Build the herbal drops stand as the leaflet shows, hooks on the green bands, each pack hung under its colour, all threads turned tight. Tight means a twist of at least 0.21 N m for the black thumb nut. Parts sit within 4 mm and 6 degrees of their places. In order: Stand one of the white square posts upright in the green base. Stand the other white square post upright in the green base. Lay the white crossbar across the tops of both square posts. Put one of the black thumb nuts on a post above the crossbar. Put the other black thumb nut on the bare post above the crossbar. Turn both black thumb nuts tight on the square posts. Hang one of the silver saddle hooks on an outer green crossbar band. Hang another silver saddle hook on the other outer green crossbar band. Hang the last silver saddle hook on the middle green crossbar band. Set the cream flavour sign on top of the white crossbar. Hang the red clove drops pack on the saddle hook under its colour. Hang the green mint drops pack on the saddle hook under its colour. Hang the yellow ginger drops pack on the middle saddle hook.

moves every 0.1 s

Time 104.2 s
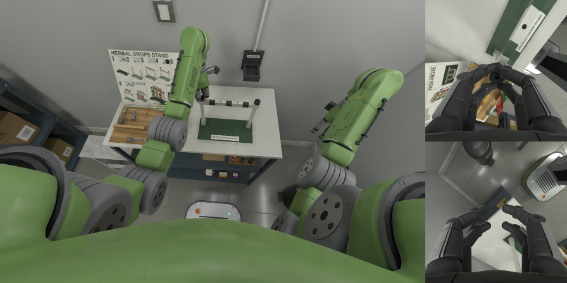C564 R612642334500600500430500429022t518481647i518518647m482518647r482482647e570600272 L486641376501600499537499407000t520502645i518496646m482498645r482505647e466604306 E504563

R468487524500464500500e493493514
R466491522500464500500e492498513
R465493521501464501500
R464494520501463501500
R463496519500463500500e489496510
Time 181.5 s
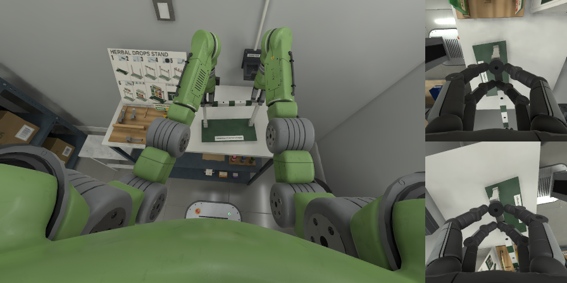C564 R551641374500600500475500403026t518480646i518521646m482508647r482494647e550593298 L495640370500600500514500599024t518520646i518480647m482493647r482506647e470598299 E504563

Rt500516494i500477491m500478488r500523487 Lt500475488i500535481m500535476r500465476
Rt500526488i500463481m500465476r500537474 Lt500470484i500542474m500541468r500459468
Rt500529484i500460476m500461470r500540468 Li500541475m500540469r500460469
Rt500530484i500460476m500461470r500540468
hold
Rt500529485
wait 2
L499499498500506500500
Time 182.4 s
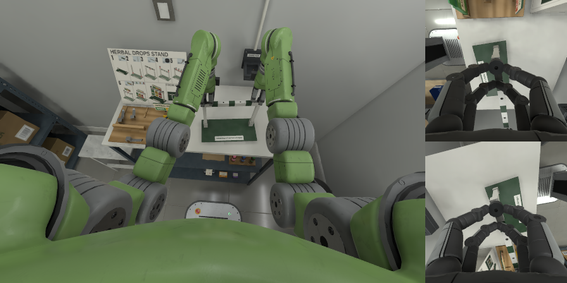C564 R551641374500600500475500403019t518483645i518518645m482506646r482497646e550593298 L495641370500600500514500599019t518517645i518482646m482495646r482504646e469598299 E504563

L499499497500511500500
L499499496500513500500
L499499496501513500500
L498499496500514500500
L498499497500514500500
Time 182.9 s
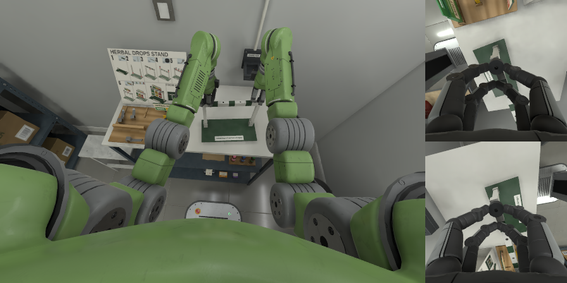C564 R551641374500600500475500403019t518483645i518518645m482506646r482497646e550593298 L494641369500600500535500594019t519517645i518482646m482495646r482504646e469597298 E504563

L499499498500509500500
hold
hold
R500499499500505500500
R500499500500511500500
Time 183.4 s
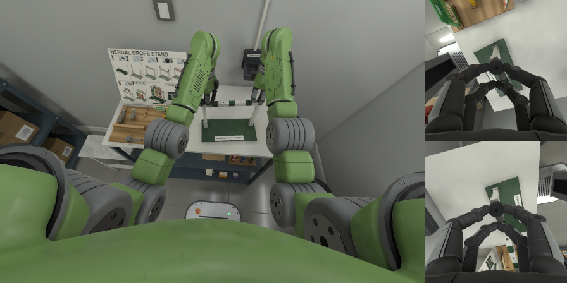C564 R551641374500600500473500404019t518483645i518518645m482506646r482497646e550593298 L494641369500600500542500591019t519517645i518482646m482495646r482504646e469597298 E504563

R500499500500514500500
R500499500500514500500
R500499500500514500500
R500499500500513500500
R499499500500509500500
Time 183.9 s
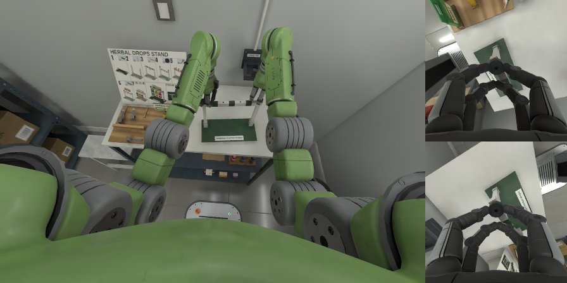C564 R551641375500600499452499412020t516483645i518518645m482506646r482497646e550594299 L494641369500600500542500591019t519517645i518482646m482495646r482504646e469597298 E504563

R499499499
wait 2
Rt501515494i499478491m500478488r500523487 Lt499485494i501522490m500523487r500477487
Rt501500500i500499500m500499500r500501500 L499498498t500499500i500501500m500501500r500499500
Rt500499500i500501500m500501500r500499500 Lt500501500i500499500m500499500r500501500
R499499499t500499500i500501500m500501500r500499500 Lt500501500i500499500m500499500r500501500
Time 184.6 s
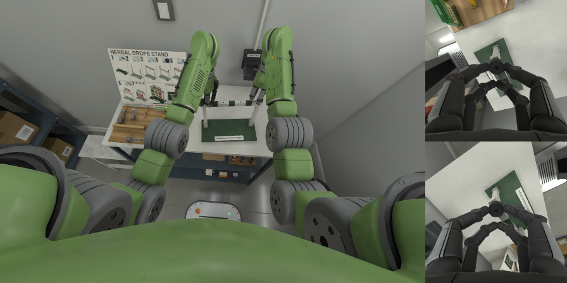C564 R551641375500600499449499414024t516481646i518520646m482508647r482495647e550594299 L494640369500600500542500591022t520519646i518481646m482493647r482506647e469596298 E504563

Rt500499499i500501499m500501499r500499499 Lt500501499i500499499m500499499r500501499
Rt500498499i500501499m500502499r500498499 Lt500502499i500498499m500498499r500502499
Rt501490500i500508500m500512500r500488500 Lt499509500i500491500m500488500r500512500
Rt502489501i500510501m500515501r500482501 Lt499510501m500483500r500517500
Rt502493501i500507501m500514501r500482501 Lt499507501i500494501
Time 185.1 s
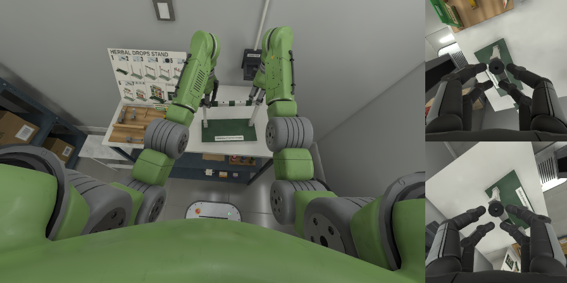C564 R551641375500600499448499414038t517472646i518527646m482517646r482486647e550594299 L494640369500600500543500590037t519527646i518474646m482484646r482515646e469596298 E504563

Rt501500501i500502501m500508500 Lt500501501i500499501m500490500r500510500
Rt501503500i500497500 Lt500497500i500502500
Rt500504500i500496500 Lt500496500
R499498498 Li500502500
L500498499
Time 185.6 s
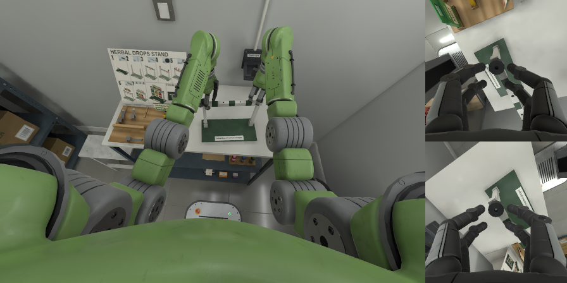C564 R551640375500600499448499414037t518474646i518526647m482525647r482474647e550594299 L494640369500600500543500590036t519526646i518474646m482475646r482525646e469596298 E504563

R500494498 L500494498
R500486498 L499486498
R507482493501504500500t500504500i500495500m500495500r500505499 L492482496t500499500i500503500m500503500r500497500
R519486483501509499500 L480482492501500500500t500491497i500514496m500514496r500486496
R531496472500513499500t500504500m500496500 L468490486500500500500t500498499i500503499m500504499r500497499
